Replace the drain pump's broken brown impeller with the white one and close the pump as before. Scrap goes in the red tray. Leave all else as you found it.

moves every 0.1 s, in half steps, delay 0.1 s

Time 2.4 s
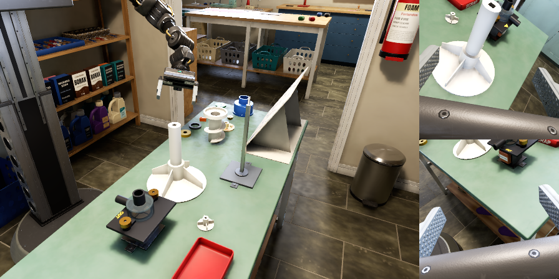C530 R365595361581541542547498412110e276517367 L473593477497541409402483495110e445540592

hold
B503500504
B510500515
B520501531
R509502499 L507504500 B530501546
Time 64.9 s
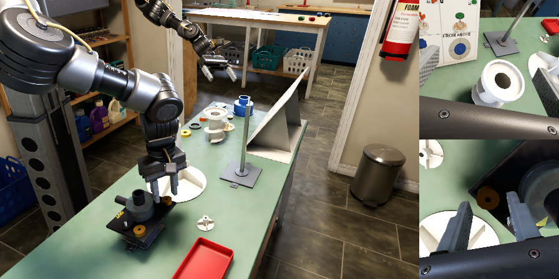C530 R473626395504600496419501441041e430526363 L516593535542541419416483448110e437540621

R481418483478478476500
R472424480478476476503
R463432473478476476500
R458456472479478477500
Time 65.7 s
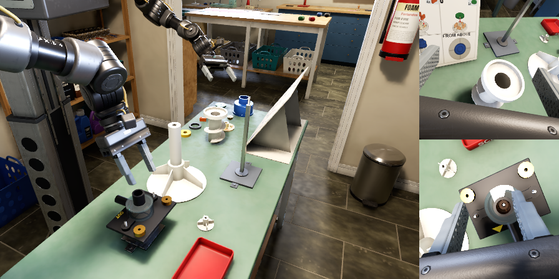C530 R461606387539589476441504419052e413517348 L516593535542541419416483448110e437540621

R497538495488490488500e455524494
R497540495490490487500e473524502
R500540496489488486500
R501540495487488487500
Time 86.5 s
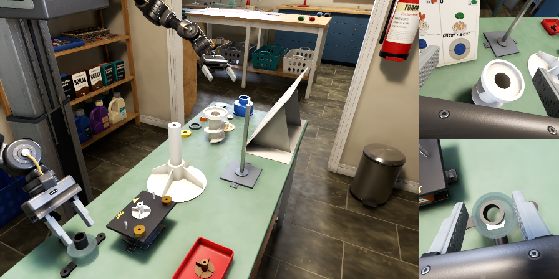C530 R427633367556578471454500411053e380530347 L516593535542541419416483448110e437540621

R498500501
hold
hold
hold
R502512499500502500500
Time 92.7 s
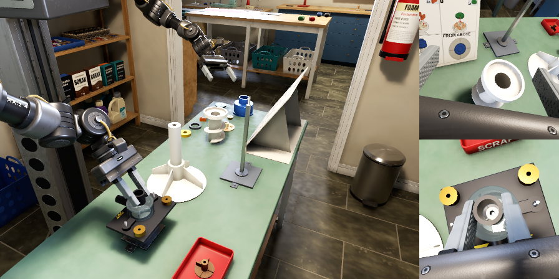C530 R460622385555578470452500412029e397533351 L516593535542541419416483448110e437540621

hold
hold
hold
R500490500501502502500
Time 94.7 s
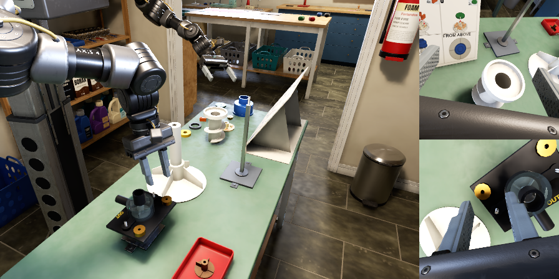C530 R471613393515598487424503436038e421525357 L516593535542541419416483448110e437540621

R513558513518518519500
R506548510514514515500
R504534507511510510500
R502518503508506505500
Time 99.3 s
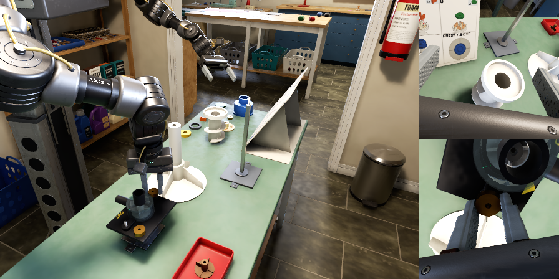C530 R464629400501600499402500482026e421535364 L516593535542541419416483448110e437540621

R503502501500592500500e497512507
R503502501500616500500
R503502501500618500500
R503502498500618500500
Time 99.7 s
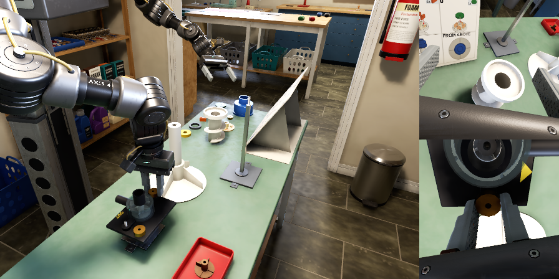C530 R464629400500600499405500532026e421537365 L516593535542541419416483448110e437540621

R503502498500620500500
R503502498500618500500e490514506
R501502497500612500506e496502500
R502500499500570500500
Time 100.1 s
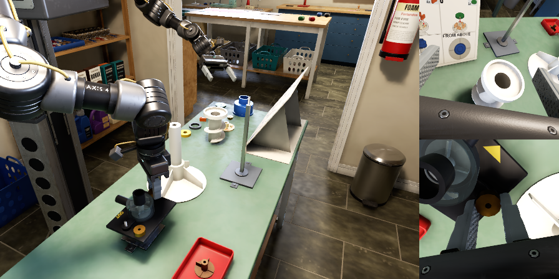C530 R465629400499600499460500592026e419541366 L516593535542541419416483448110e437540621

R500500500502522499510
R499500503502458499507
R498498501500412500500
R499498503500388500500
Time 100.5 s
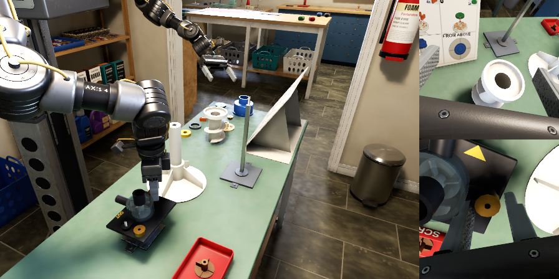C530 R465629400500600500478500598033e419540366 L516593535542541419416483448110e437540621

R498500504500384500500
R498500504500382500500
R497498502500382500500
R496498500500384500500e514476489
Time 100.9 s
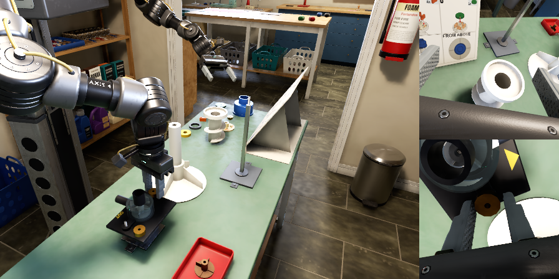C530 R465629400500600500414500551033e421537365 L516593535542541419416483448110e437540621

R496500500500384500500
R496500498500384500500
R496500498500390500496
R497500499500428500500
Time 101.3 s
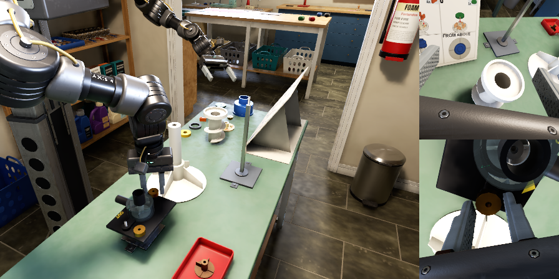C530 R464629400500600500404500472033e424532363 L516593535542541419416483448110e437540621

R498500501500480500482
R501498502500544500500
R504498502502590499500
R504498502502612499500
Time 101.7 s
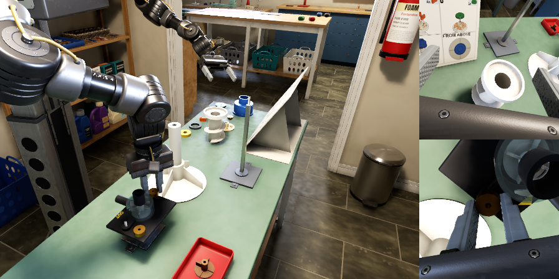C530 R464629400500600499411500454027e425532363 L516593535542541419416483448110e437540621

R504498500500618500500
R504498500500618500500
R503498498500616500500e491514505
R503498498500616500500
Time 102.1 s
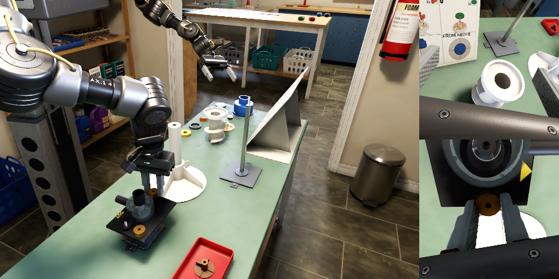C530 R465629400500600500406500533026e422536364 L516593535542541419416483448110e437540621

R503498498500618500500
R502498496500616500500
R501498497500608500506
R501498497500570500500
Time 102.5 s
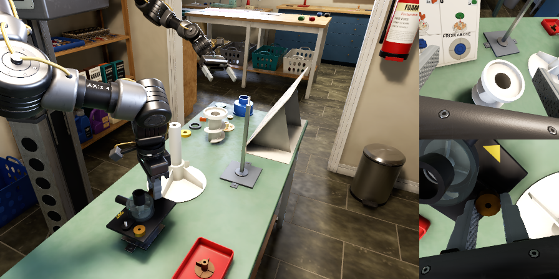C530 R465629400500600500460500592026e419539365 L516593535542541419416483448110e437540621

R500498500500520500510
R499498503500458500506
R498500504500412500500
R498500504500388500500
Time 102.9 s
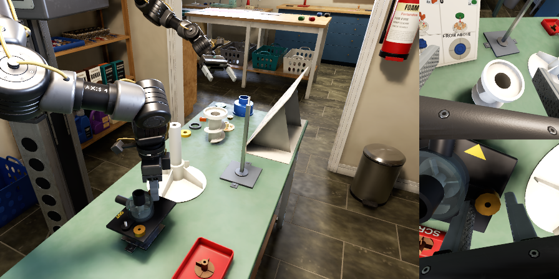C530 R465629400500600500478500598036e419540366 L516593535542541419416483448110e437540621

R497502502500384500500e516478493
R497500502500382500500
R497500502500382500500
R495500503500384500500
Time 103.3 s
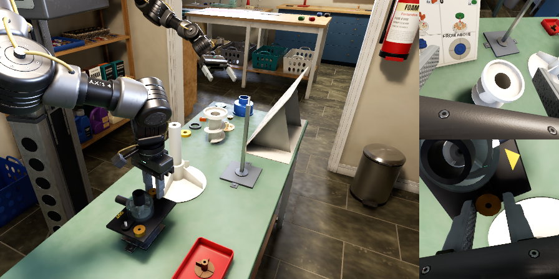C530 R465629400500600500414500552033e422536364 L516593535542541419416483448110e437540621

R496498500500384500500
R495500499500382500500
R496500498500390500497
R496500498500430500500
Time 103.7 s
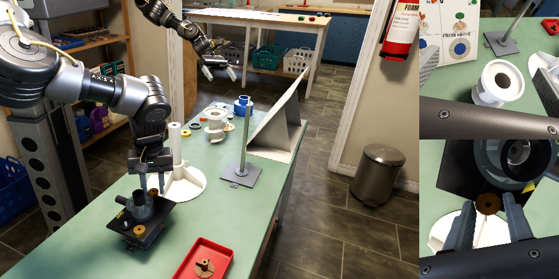C530 R464629400500600500404500472033e424532363 L516593535542541419416483448110e437540621

R500498500500482500483
R501500502500544500500
R504500502500590500500
R504500502500612500500e491514505
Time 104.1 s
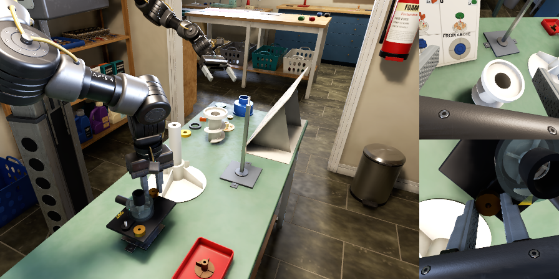C530 R464629400500600500411500454027e424532363 L516593535542541419416483448110e437540621

R503500501500616500500
R504500500500616500500
R504500500500618500500
R503500498500618500500
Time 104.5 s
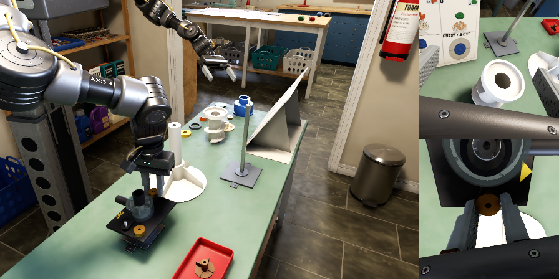C530 R465629400500600500405500532027e422535364 L516593535542541419416483448110e437540621

R503500498500618500500
R502500496500618500500
R501500497500610500506
R502500499500568500500
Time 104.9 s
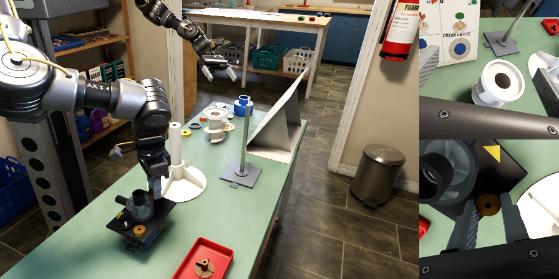C530 R465629400500600500461500592027e419539366 L516593535542541419416483448110e437540621

R500500500500518500510
R499500503500458500506
R498500504500412500500e514480492
R499500503500388500500
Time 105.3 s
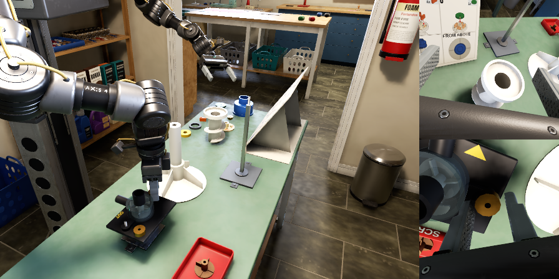C530 R465629400500600500478500598037e418540366 L516593535542541419416483448110e437540621

R498498501500382500500
R495500503500382500500
R495500503500382500500
R494500501500384500500
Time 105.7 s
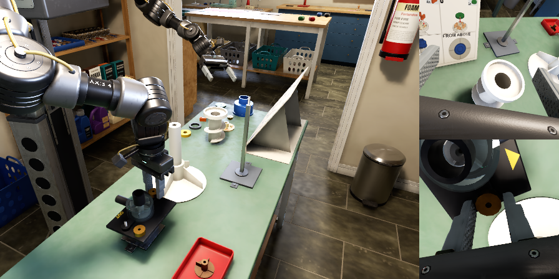C530 R465629400500600500414500552033e422536365 L516593535542541419416483448110e437540621

R497498499500382500500
R496500498500382500500
R497500499500392500497
R497500499500432500500
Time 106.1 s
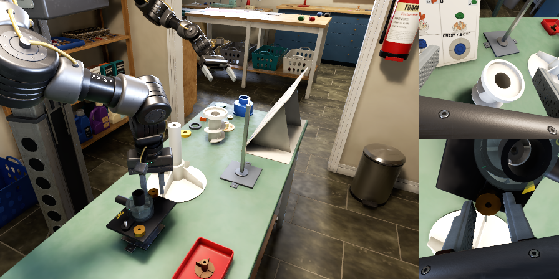C530 R464629400500600500404500471033e424532363 L516593535542541419416483448110e437540621

R500498500500480500483
R500500500500542500500
R504500502500590500500e495510503
R504500502500612500500
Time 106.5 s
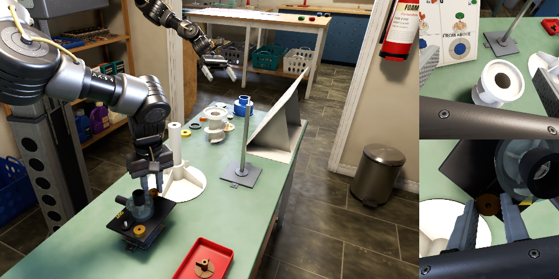C530 R464629400500600499411500454027e424532363 L516593535542541419416483448110e437540621

R504500500500616500500
R504500500500616500500
R504500500500618500500
R503500498500618500500
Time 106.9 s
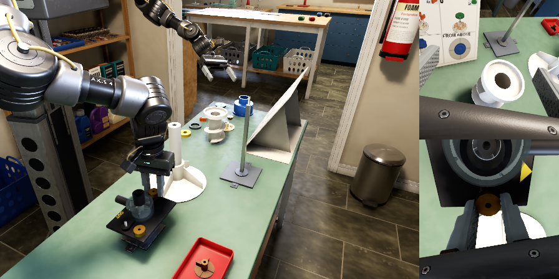C530 R465629400500600500405500533027e422535364 L516593535542541419416483448110e437540621

R503500498500616500500
R502500496499616498500
R501500497499610498500
R501500497500572500500
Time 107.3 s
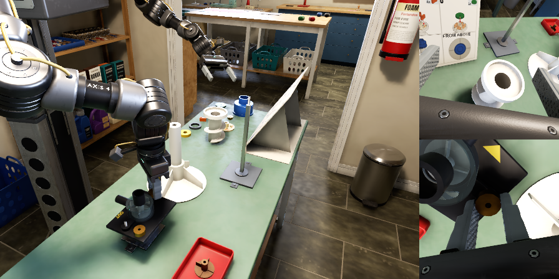C530 R465629400499600500460500592027e419539366 L516593535542541419416483448110e437540621

R500500500
hold
hold
R500500500500498500506
R500500500500490500510
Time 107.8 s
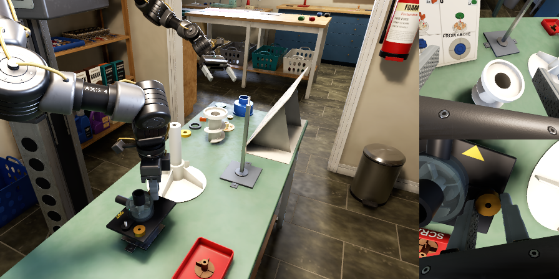C530 R465629399500600500491500600027e418541366 L516593535542541419416483448110e437540621

R499500503500452500506
R498500504500412500500e514480492
R498498504500388500500
R498498501500384500500
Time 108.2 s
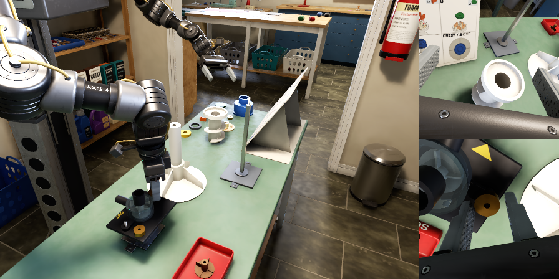C530 R465630400500600500460500592033e419539366 L516593535542541419416483448110e437540621

R497500502500382500500
R497500502500384500500
R495500503500382500500
R496500500500384500500
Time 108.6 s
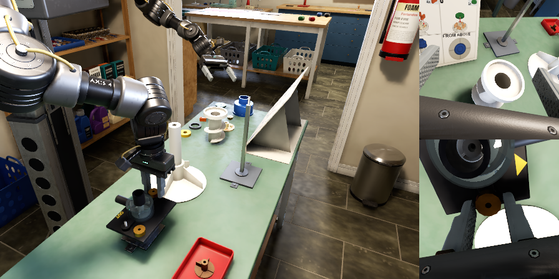C530 R464629400500600500406500533033e422535364 L516593535542541419416483448110e437540621

R495500499500382500500
R497498499500392500497
R497500499500428500500
R500500500500480500484
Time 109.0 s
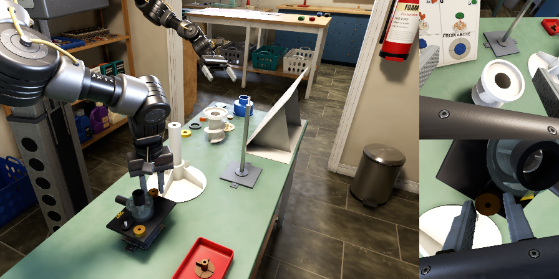C530 R464629400500600499411500454032e424532363 L516593535542541419416483448110e437540621

R500500500500542500500
R503500501500590500500e494510501
R504500500500614500500
R504500500500618500500
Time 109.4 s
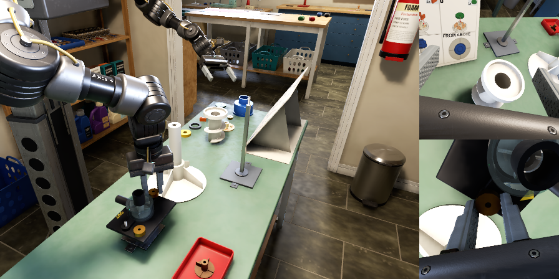C530 R464629400500600499404500471027e424532363 L516593535542541419416483448110e437540621

R504500500500618500500
R503500498500616500500
R503500498500616500500
R502500496500618500500
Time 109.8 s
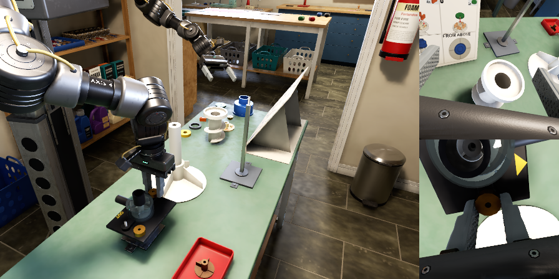C530 R465629400499600500414500551027e422536365 L516593535542541419416483448110e437540621

R502500496499616498500
R501500497499610498506
R499500498500570500500
R500500500500518500510
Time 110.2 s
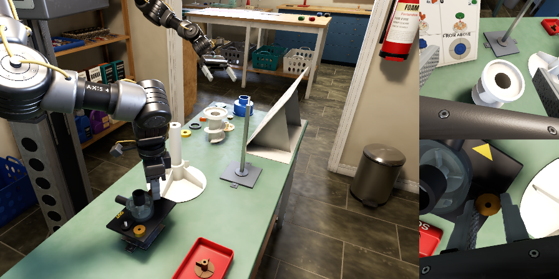C530 R465629399500600500478500598027e419540366 L516593535542541419416483448110e437540621

R499500503500458500506
R499500503500412500500e514480492
R498500504500388500500
R497498502500384500500
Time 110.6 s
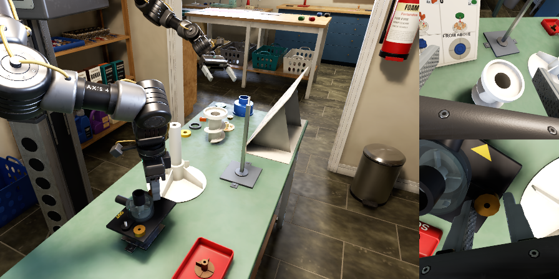C530 R465630400500600500460500592033e419539366 L516593535542541419416483448110e437540621

R495500503500382500500
R497498502500382500500
R497500502500382500500
R497498499500384500500
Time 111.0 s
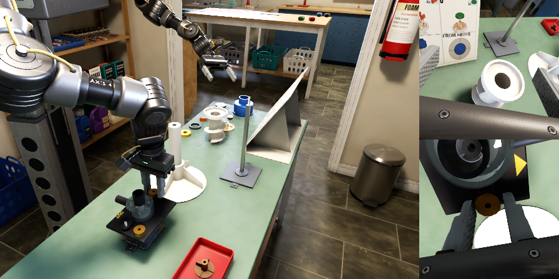C530 R464630400500600500405500532033e422535364 L516593535542541419416483448110e437540621

R495500499500382500500
R497500499502390499497
R497500499500430500500
R500500500500482500483
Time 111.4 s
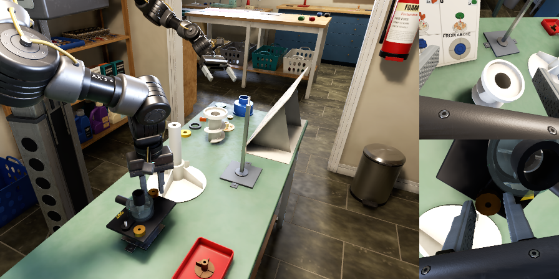C530 R464630400500600500411500454033e424532363 L516593535542541419416483448110e437540621

R501500502500544500500e501502502
R504500502500590500500
R504500502500612500500
R504500502500618500500
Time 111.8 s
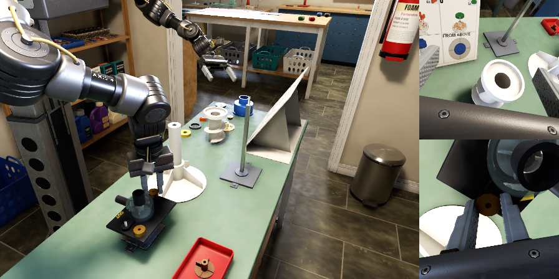C530 R464629400500600499404500471027e424532363 L516593535542541419416483448110e437540621

R504500500500618500500
R504500500500618500500
R503500498500618500500
R503500498500618500500
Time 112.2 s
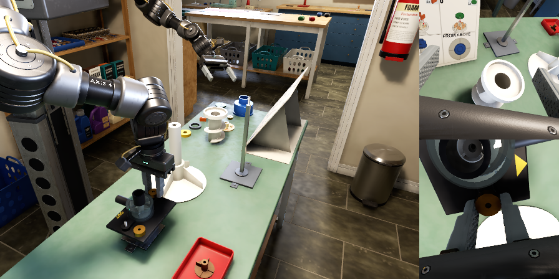C530 R465629400500600500414500551027e422536365 L516593535542541419416483448110e437540621

R503500498500616500500
R501500497499610498506
R502500499499568498500
R500500500500520500510
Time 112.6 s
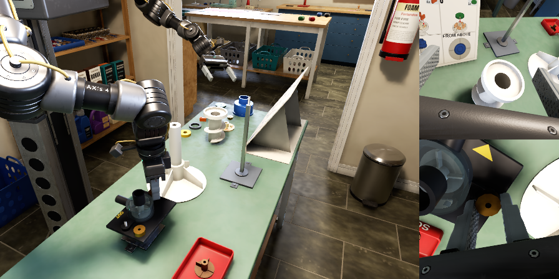C530 R465629399499600500478500598027e419540366 L516593535542541419416483448110e437540621

R499500503500458500506e509488495
R499500503500412500500
R498500501500386500500
R497500502500382500500
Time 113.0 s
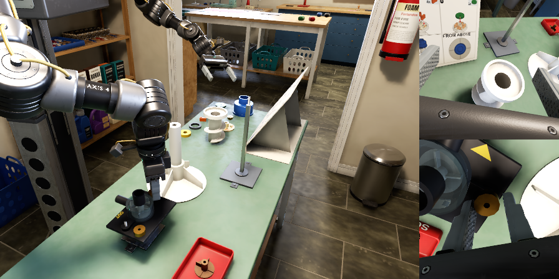C530 R465629400500600500460500592033e420539366 L516593535542541419416483448110e437540621

R497500502500382500500
R497498502500384500500
R495498503500382500500
R496500500500384500500
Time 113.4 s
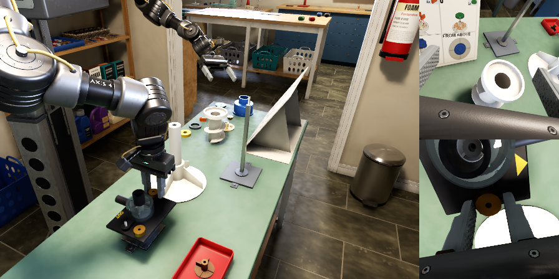C530 R465630400500600500405500533033e422536364 L516593535542541419416483448110e437540621

R495500499500384500500
R496500498502390499497e514476492
R497500499500428500500
R500500500500482500483
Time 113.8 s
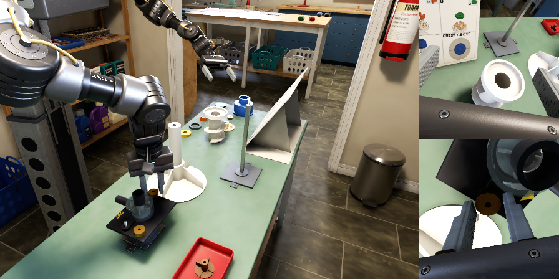C530 R464630400500600500411500454033e424532363 L516593535542541419416483448110e437540621

R501500502500544500500
R503500501500590500500
R504500502500612500500
R504500500500616500500
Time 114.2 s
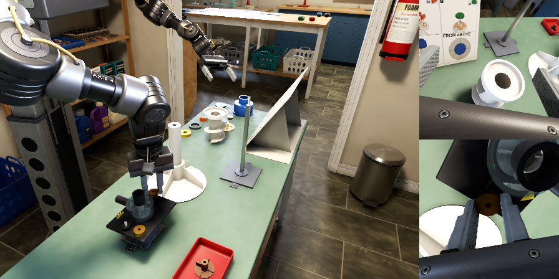C530 R464630400500600500404500472027e424532363 L516593535542541419416483448110e437540621

R504500500500616500500
R503500498500616500500
R503500498500618500500
R503500498500618500500
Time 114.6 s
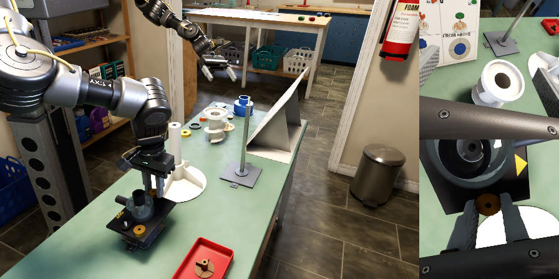C530 R465630400500600500414500551027e421537365 L516593535542541419416483448110e437540621

R502500496500618500500e489514504
R501500497500610500500
R501500497500572500500
hold
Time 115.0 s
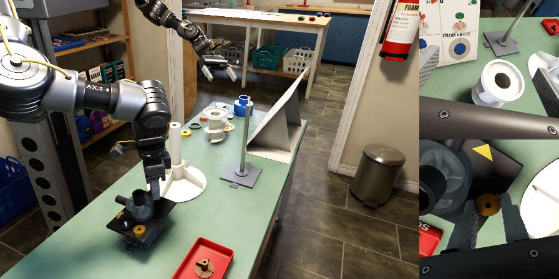C530 R465630399500600500478500598027e419540366 L516593535542541419416483448110e437540621

hold
R500500500500500500500
hold
R500500500500500500506
R500500500500498500500
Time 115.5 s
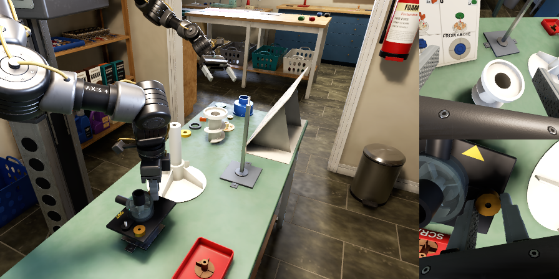C530 R465630399500600500491500600027e418541366 L516593535542541419416483448110e437540621

R499500503500474500510
R499500503500430500506
R499498503500396500500
R497498502500384500500
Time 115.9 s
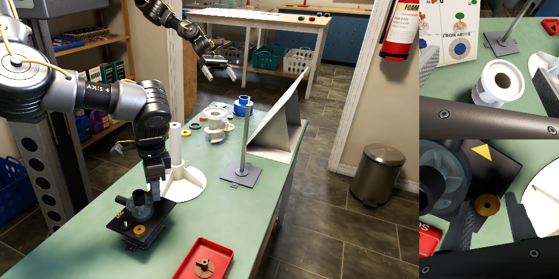C530 R465630400500600500460500592036e419540366 L516593535542541419416483448110e437540621

R496500505500382500500
R495500503500382500500
R497500502500384500500
R496500500500384500500e514476489
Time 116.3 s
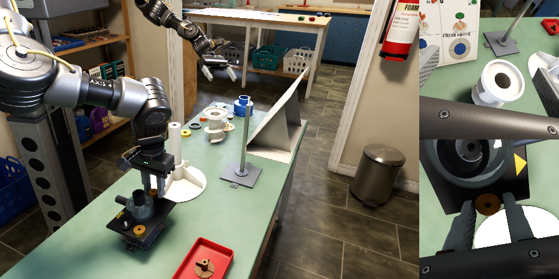C530 R464630400500600500405500533033e422536365 L516593535542541419416483448110e437540621

R497500499500384500500
R496498498500382500500
R496500498500408500497
R497500499500454500500
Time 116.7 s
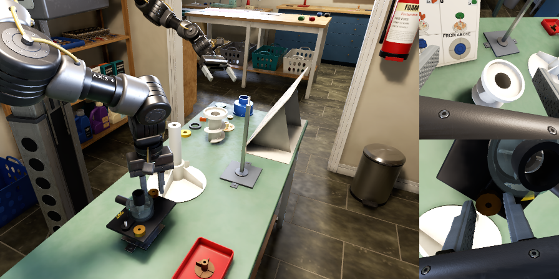C530 R464630400500600499411500454033e425532363 L516593535542541419416483448110e437540621

R499500503500512500483
R504498502502568499500
R504500502502604499500
R504500500500616500500
